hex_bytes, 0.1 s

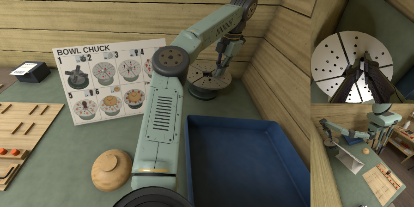R 294 356 569, 0 100 0, 42 0 -91, 8. Base. Head -2 45. Camera 1332, 0 71 71, 100 0 0

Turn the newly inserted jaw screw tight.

8057F18007FF7FDAD3FFF800800800800800
